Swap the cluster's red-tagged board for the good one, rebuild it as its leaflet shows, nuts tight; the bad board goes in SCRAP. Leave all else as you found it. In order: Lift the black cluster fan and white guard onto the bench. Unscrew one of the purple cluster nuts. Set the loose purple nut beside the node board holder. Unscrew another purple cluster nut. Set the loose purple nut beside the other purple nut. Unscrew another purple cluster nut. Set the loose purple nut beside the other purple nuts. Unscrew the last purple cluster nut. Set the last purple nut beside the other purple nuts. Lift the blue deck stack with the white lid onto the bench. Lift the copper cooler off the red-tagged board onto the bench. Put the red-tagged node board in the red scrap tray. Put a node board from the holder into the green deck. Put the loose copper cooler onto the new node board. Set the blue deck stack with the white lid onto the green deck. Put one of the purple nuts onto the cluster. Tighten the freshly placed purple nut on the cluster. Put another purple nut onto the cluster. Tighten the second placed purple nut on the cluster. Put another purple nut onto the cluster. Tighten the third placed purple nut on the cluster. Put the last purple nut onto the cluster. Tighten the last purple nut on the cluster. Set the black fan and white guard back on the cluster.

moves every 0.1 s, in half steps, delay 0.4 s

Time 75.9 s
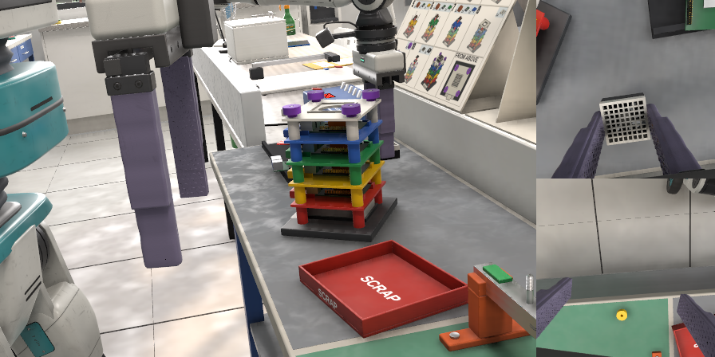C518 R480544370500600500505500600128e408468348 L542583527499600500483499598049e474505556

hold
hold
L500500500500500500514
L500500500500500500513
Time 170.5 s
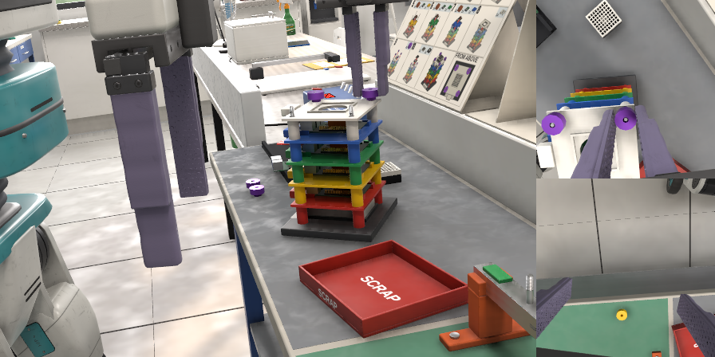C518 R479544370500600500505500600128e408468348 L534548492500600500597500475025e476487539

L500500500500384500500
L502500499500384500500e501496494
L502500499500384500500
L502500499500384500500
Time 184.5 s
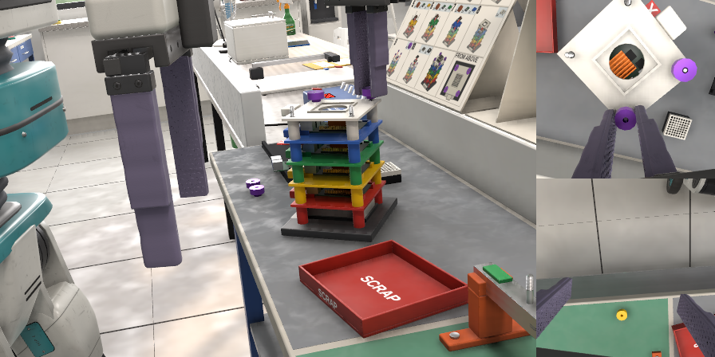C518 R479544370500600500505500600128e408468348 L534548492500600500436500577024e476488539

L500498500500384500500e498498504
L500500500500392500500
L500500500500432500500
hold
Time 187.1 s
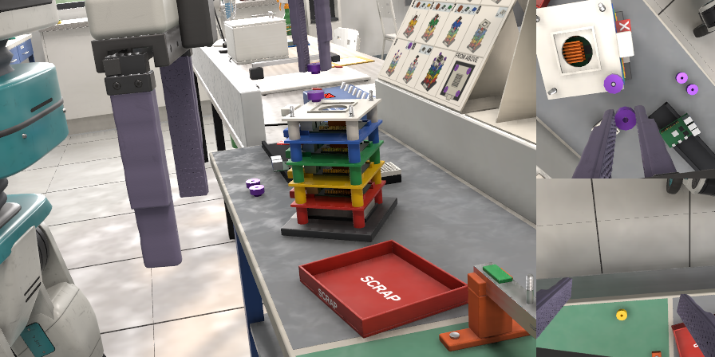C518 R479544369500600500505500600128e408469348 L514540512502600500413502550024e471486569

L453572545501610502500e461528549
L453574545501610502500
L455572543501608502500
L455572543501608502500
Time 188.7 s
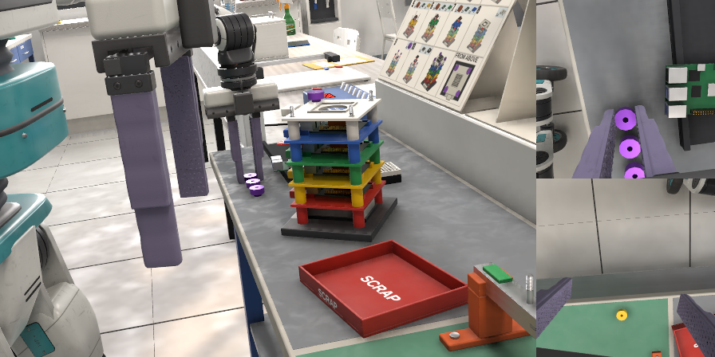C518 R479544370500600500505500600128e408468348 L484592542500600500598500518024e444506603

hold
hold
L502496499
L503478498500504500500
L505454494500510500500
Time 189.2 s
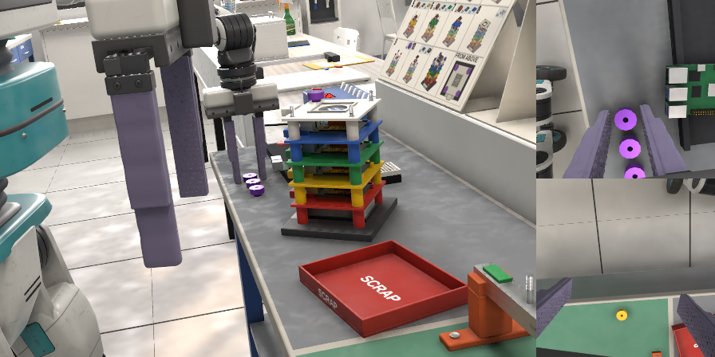C518 R479544370500600500505500600128e408468348 L484592542500600500598500518036e443506603

L513432480500532500500
L525416466501558502500
L535408454501578502500
L541408444500592500500e553464458
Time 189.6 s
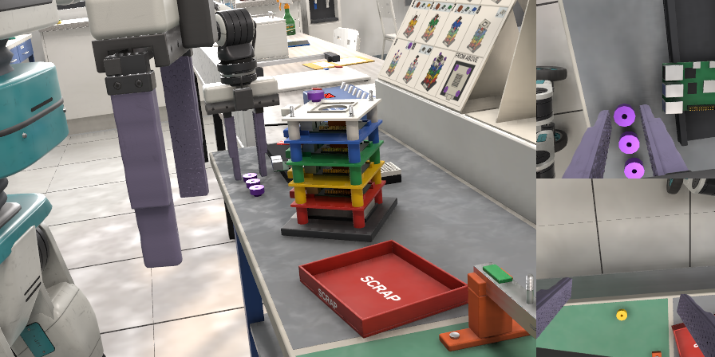C518 R480544370500600500505500600128e408468348 L484589542500600500599500516036e444505603

L543408443500596500500e554460452
L544408445500598500500e552460449
L543410443500598500500e548462444
L544412442500598500500e546460438
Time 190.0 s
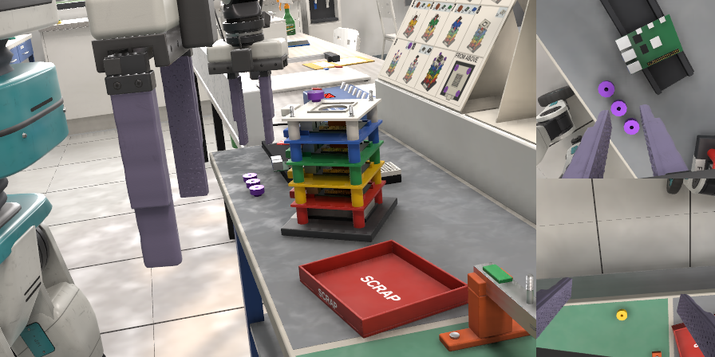C518 R480544370500600500505500600128e408468348 L490571534500600500595500469036e450500599

L547424440499598498500
L549442436499596498500
L550466433500594500500
L551488435500588497500
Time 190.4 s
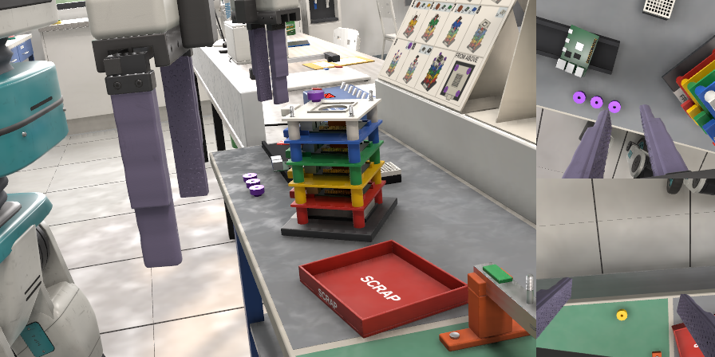C518 R480544370500600500505500600128e408468348 L499550521499600500549500413036e461491588

L542502449500566497500
L526508465499544498500e514498459
L512508483499522498500e505498484
L505502496e502500496
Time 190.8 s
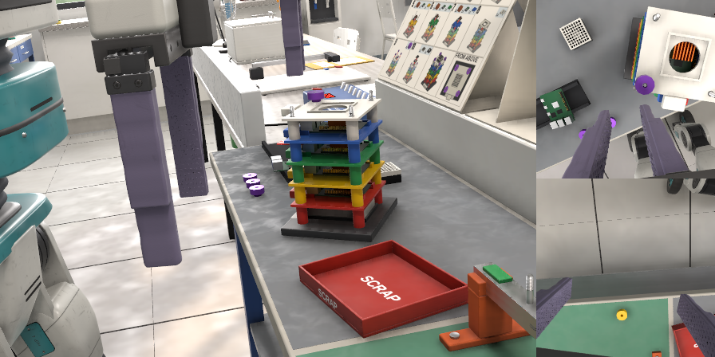C518 R479544370500600500505500600128e408468348 L510539507499600500480500402036e470485572

Le498496504
hold
hold
L500506500500526500503
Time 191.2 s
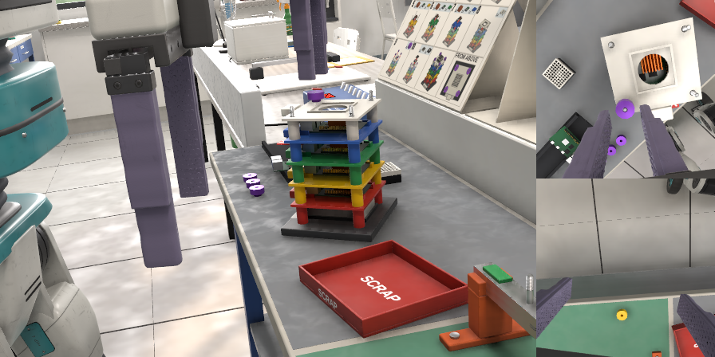C518 R480544370500600500505500600128e408468348 L514541500500600500453500412036e473485562

L500512500500548500500
L500524500500544500500
L500532500500528500500
L500530500500514500503
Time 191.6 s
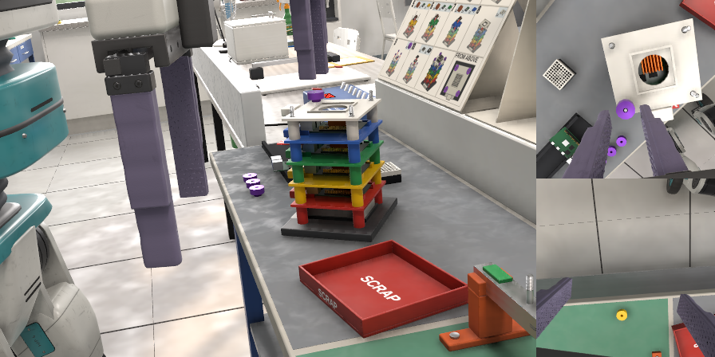C518 R479544370500600500505500600128e408468348 L515540500500600500451500413036e473484562

L500522500500504500494
hold
hold
L500500500500500500504
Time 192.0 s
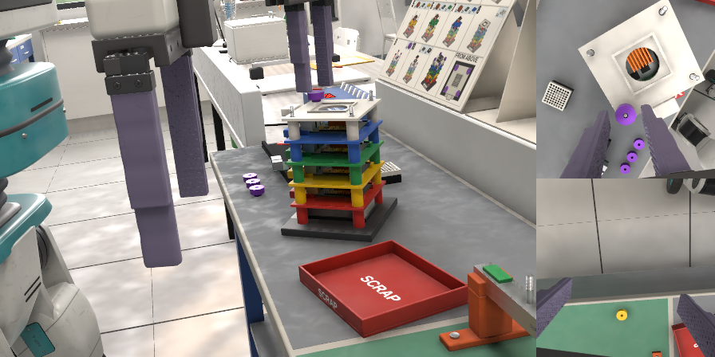C518 R479544370500600500505500600128e408468348 L515546500500600500429500430039e473487562

hold
hold
hold
L500500500500500500485
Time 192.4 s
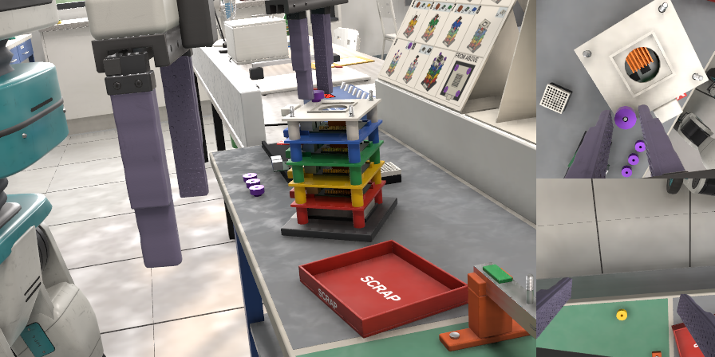C518 R479544370500600500505500600128e408468348 L515548500500600500428500430033e473489563

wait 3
L500500500500474500500
L500500500500426500500
L500500500500392500500e500498500
L500500500500382500500
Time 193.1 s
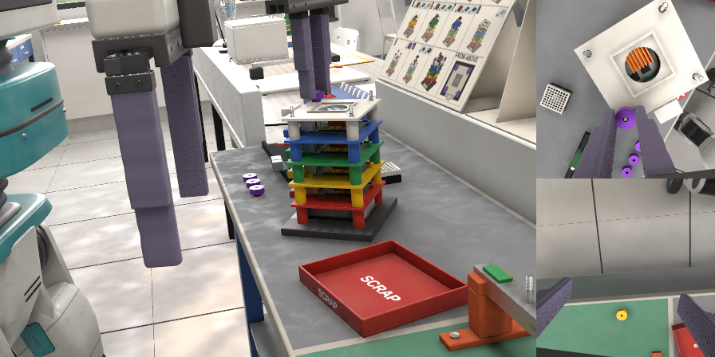C518 R479544370500600500505500600128e408468348 L515548500500600500428500431024e473489563

L500500500500380500500
L500500500500380500500e500496500
L500500500500382500500
L500500500500382500500
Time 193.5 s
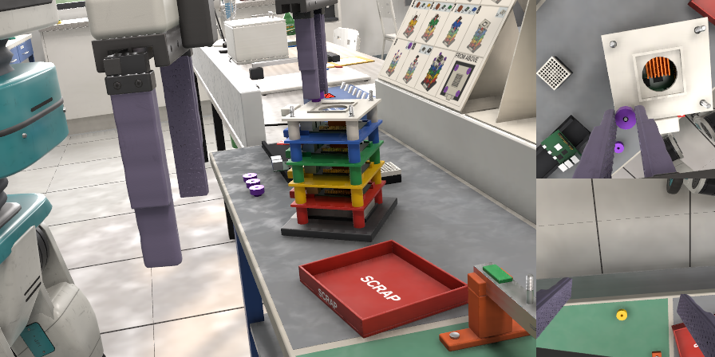C518 R480544370500600500505500600128e408468348 L515548500500600500468500405024e473489562

L500500500500380500500e500498500
L500500500500380500500
L500500500500382500500
L500500500500382500500e500496500
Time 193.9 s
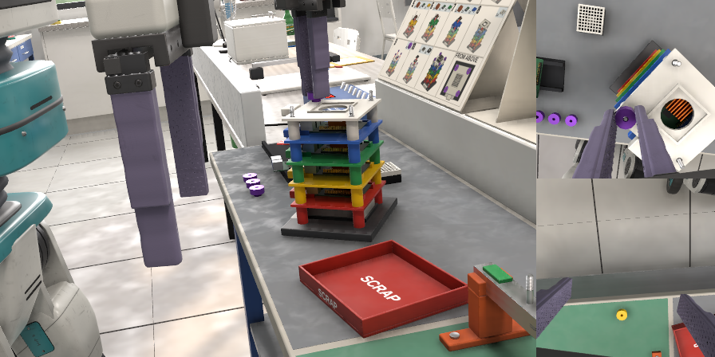C518 R480544370500600500505500600128e408468348 L515548500500600500554500416024e473489563

L500500500500380500500
L500500500500380500500
L500500500500382500500e498494501
L500500500500382500500
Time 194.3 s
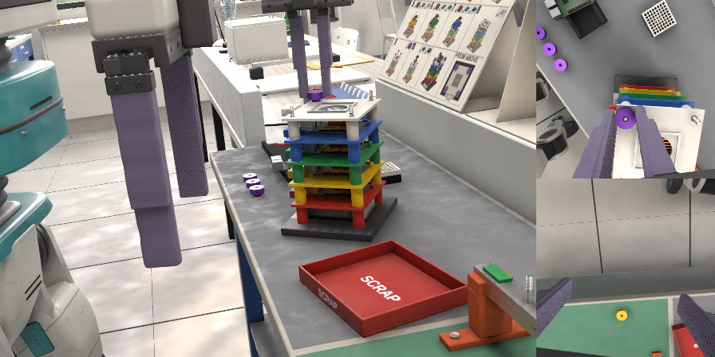C518 R479544370500600500505500600128e408468348 L515548500500600500599500489024e473489563

L500500500500380500500
L500500500500380500500
L500500500500382500500e500494500
L500500500500382500500
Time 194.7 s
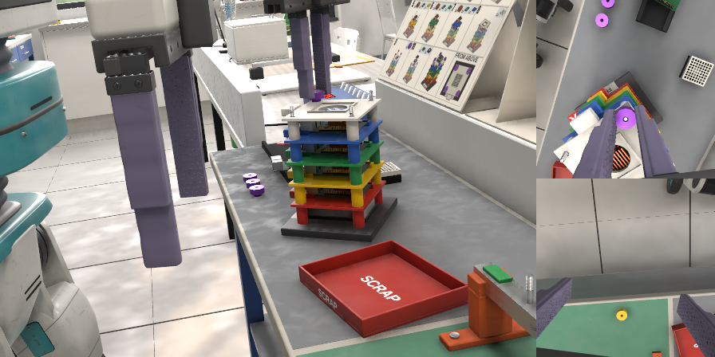C518 R479544370500600500505500600128e408468348 L515548500500600500570500571024e473488563

L500500500500382500500
L500500500500380500500e500498500
L500500500500380500500
L500500500500382500500e498492501
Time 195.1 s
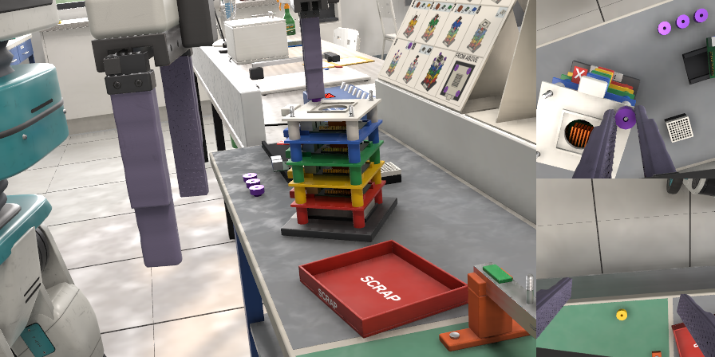C518 R480544370500600500505500600128e408468348 L514548500500600500488500599024e473487563

L500500500500382500500
L500500500500380500500
L500500500500408500500
L500500500500456500500
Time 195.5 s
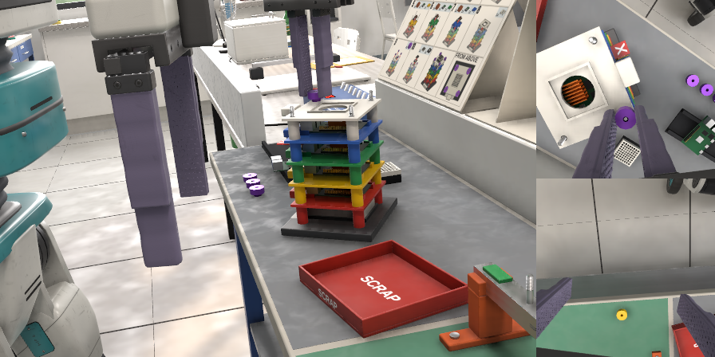C518 R480544370500600500505500600128e408468348 L515548500500600500415500553024e473487563

hold
hold
L500500500500502500514
L500500500500512500510
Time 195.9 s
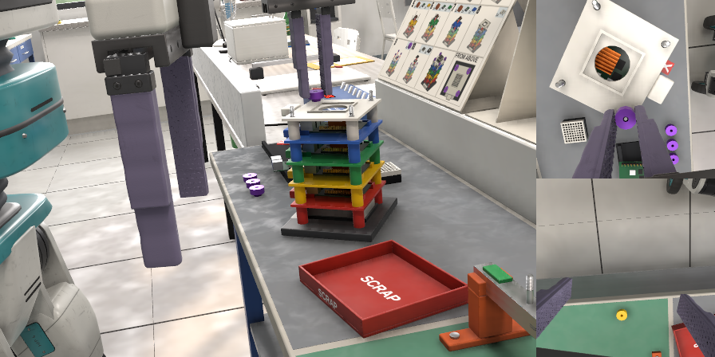C518 R479544370500600500505500600128e408468348 L515548500500600500403500474024e473486563

L500500500500552500500e500498500
L500500500500592500500
L500500500500612500500
L500500500500616500500e500500500
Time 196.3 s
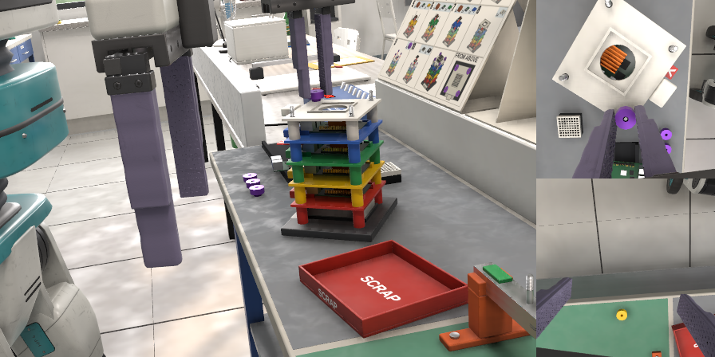C518 R479544370500600500505500600128e408468348 L515548500500600500404500471024e473486563

L500500500500614500500
L500500500500614500500
L500500500500616500500
L500500500500616500500e500498500
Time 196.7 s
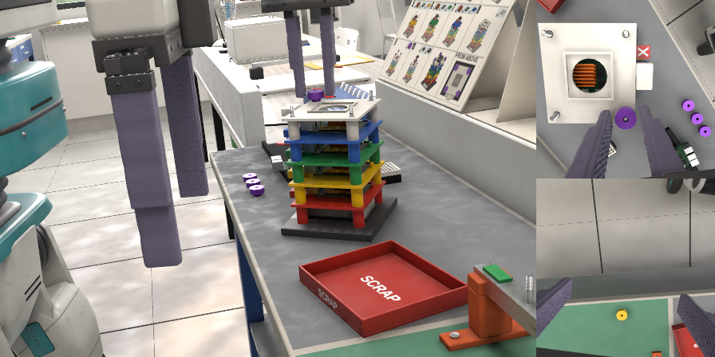C518 R479544370500600500505500600128e408468348 L515548500500600500407500538034e473487563

L500500500500616500500
L500500500500614500500
L500502500500614500500
L500500500500616500500e502500496
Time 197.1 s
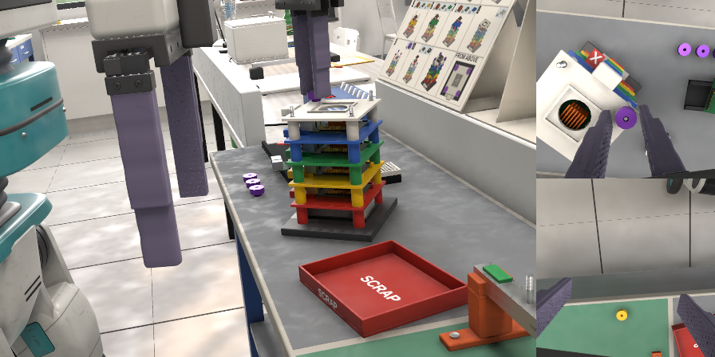C518 R479544370500600500505500600128e408468348 L515548500500600500469500595034e473488563

L500500500502616499500
L500500500502614499500
L500500500500614500500e500496500
L500500500500616500500
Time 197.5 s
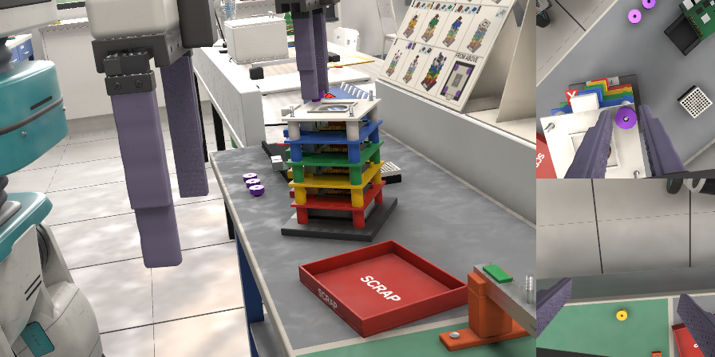C518 R479544370500600500505500600128e408468348 L515548500500600499553501585034e473488563

L501500502500616500500
L500502500500616500500
L500500500500614500500
L500500500500614500500e498494501
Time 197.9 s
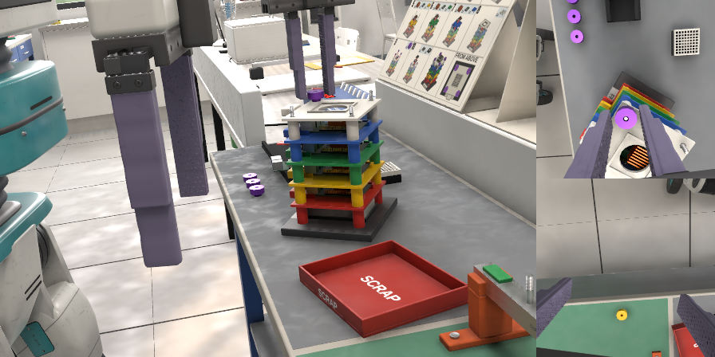C518 R480544370500600500505500600128e408468348 L515548500500600500599500515034e473488563

L500500500500616500500
L500500500500616500500
L500500500500616500500
L500500500499608498500e500498503
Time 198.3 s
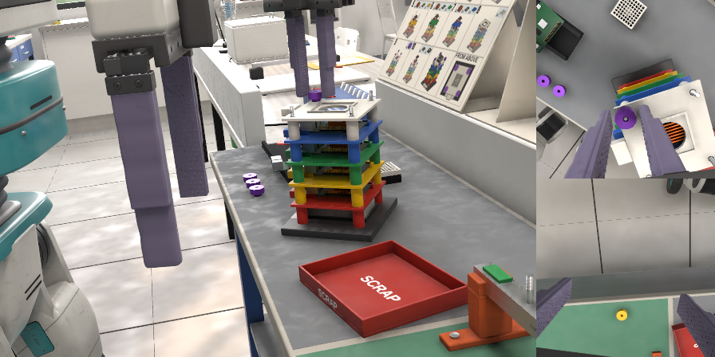C518 R479544370500600500505500600128e408468348 L514548500500600500575500434034e473489563

L500500500499566498500
L500500500500522500500
hold
L500500500500500500500
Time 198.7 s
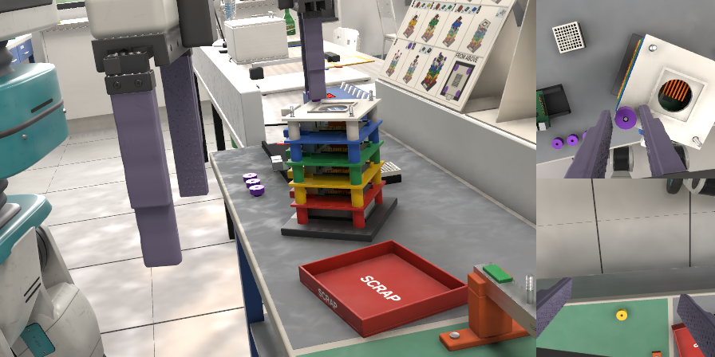C518 R480544370500600500505500600128e408469348 L515548500500600500498500400034e473489562

L500500500500500500488
hold
hold
hold
hold
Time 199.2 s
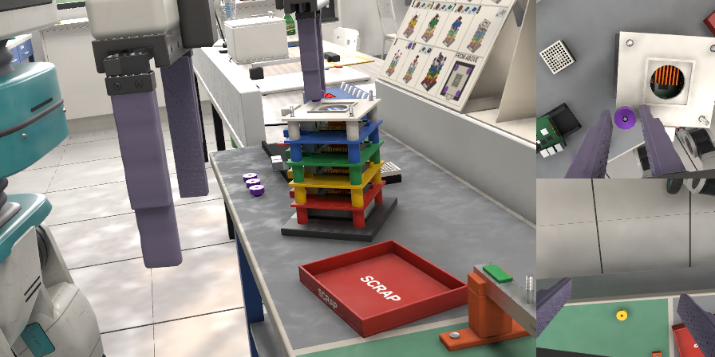C518 R479544370500600500505500600128e408468348 L515548500500600500479500402034e473488563

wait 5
L500500500500492500496
L500500500500452500500
L500500500500408500500
L500500500500388500500
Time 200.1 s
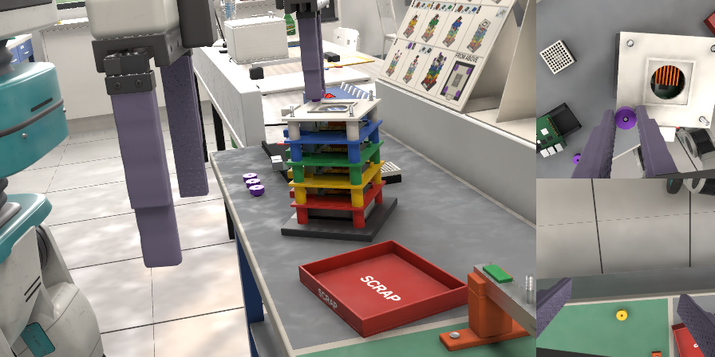C518 R479544370500600500505500600128e408468348 L515548500500600500479500402025e473488563

L500500500500384500500e500496500
L500500500500384500500
L500500500500384500500
L500500500500384500500e500498500
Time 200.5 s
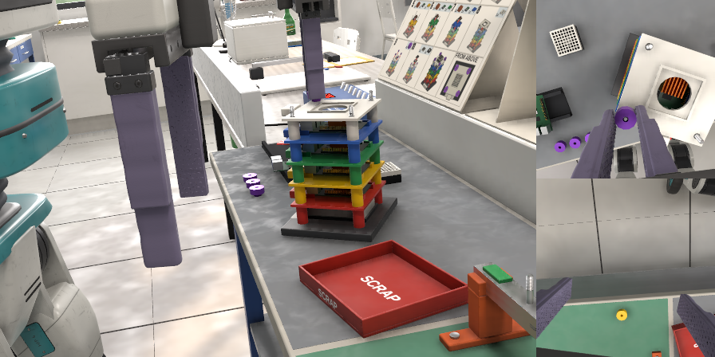C518 R479544370500600500505500600128e408468348 L515548500500600500514500401025e473489563

L500500500500386500500
L500500500500386500500
L500500500500384500500e500496500
L500500500500384500500
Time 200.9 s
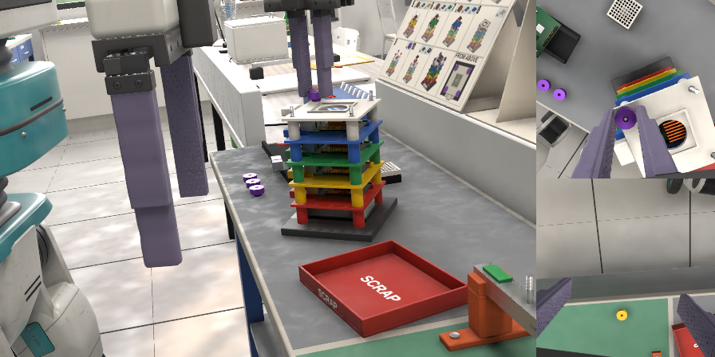C518 R479544370500600500505500600128e408468348 L515548500500600500585500447025e473489563

L500500500500384500500
L500498500500384500500e498492501
L500498500500384500500
L500498500500384500500
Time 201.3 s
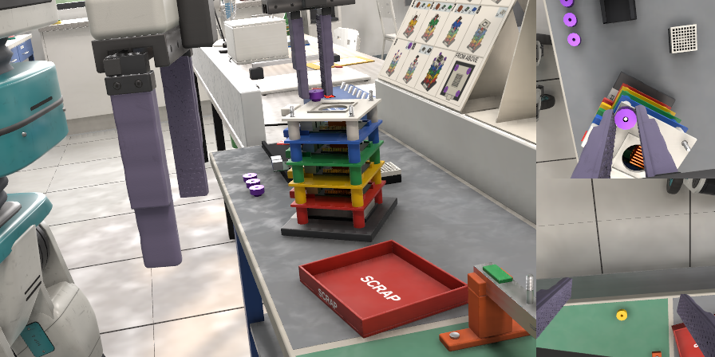C518 R479544370500600500505500600128e408468348 L515548500500600500595500531025e473488563

L500498500500384500500
L500498500500384500500e500496500
L500498500500384500500
L500498500500384500500
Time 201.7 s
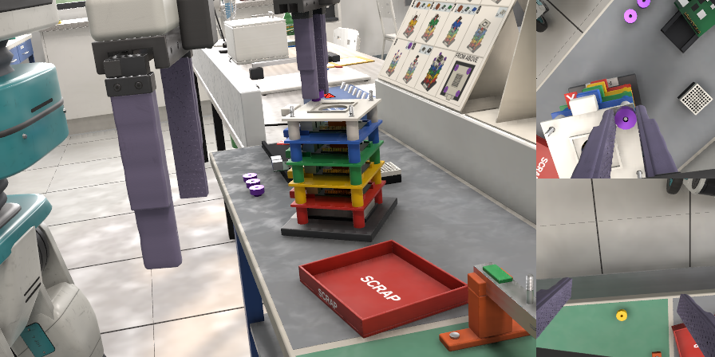C518 R479545370500600500505500600128e408469348 L515548500500600500537500593025e473487563

L500498500500384500500e500496500
L500498500500384500500
L500498500500384500500e498490501
L500498500500384500500
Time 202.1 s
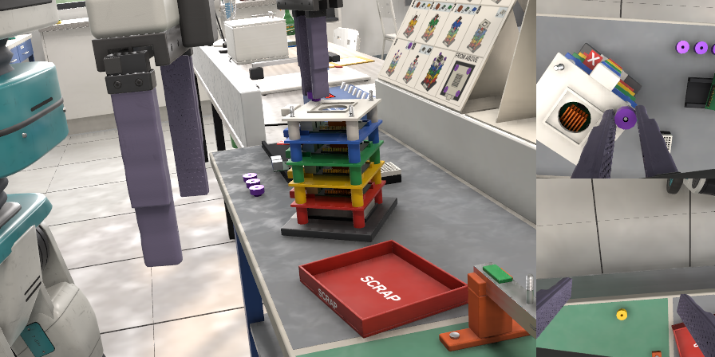C518 R480544370500600500505500600128e408468348 L515548500500600500453500588025e473487563

L500498500500392500500
L500498500500434500500
L500498500500476500500
hold
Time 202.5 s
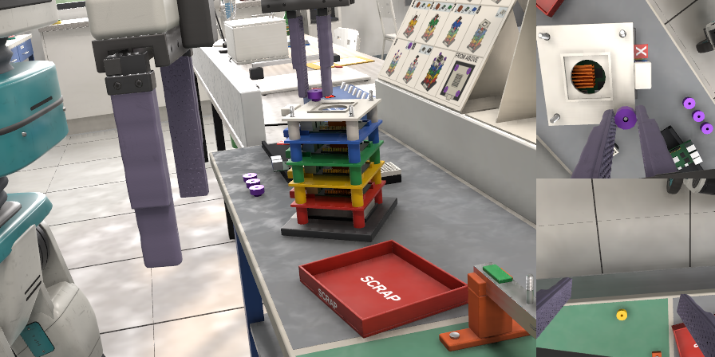C518 R479544370500600500505500600128e408468348 L515548500500600500402500520025e473486563

hold
hold
hold
hold
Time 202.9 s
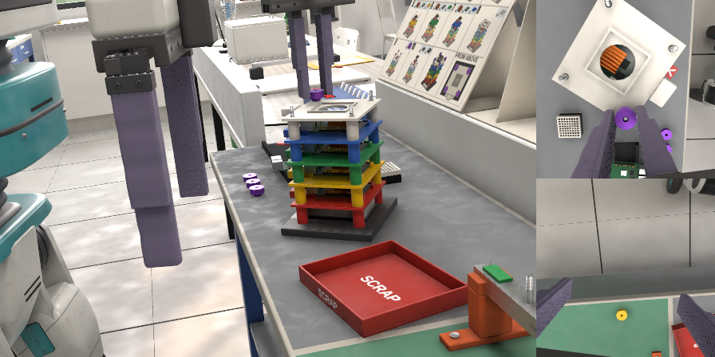C518 R480544370500600500505500600128e408468348 L515548500500600500405500469025e473486563

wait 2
L500496500500502500514
L500496500500512500508
L500496500500552500500
L500498500500592500500e500500500
L500502500500612500500
L500502500500616500500
L498502501500616500500e500498500
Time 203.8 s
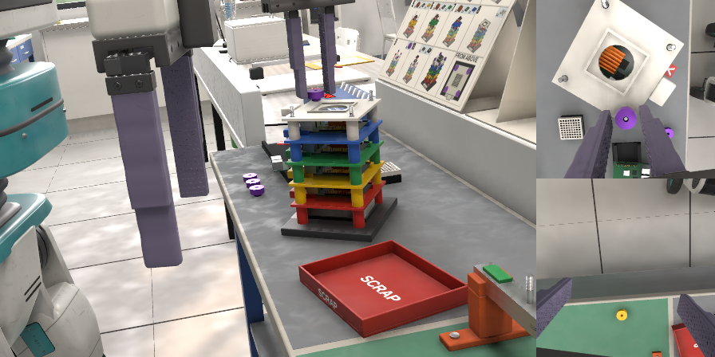C518 R480544370500600500505500600128e408468348 L515547500500600500403500477039e473486563

L500502500500614500504
L500500500500614500500
L500500500500616500500
L500500500502616499500e502500496
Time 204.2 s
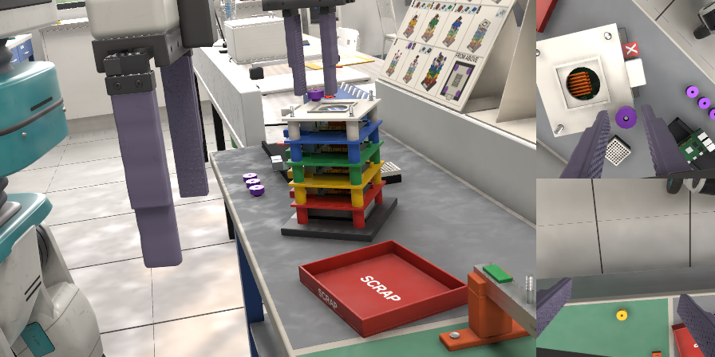C518 R479544370500600500505500600128e408468348 L515547500500600500418500557039e473487563

L500502500502614499500
L499500498500616500500
L500500500500616500500e500500500
L500500500500614500500
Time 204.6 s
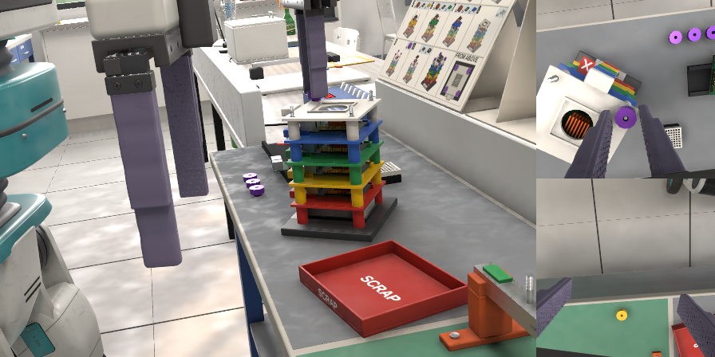C518 R479544370500600500505500600128e408468348 L515547500500600499490501600033e473487563

L500500500500614500500
L500500500500616500500e500502500
L500500500502616499500
L500500500502616499500
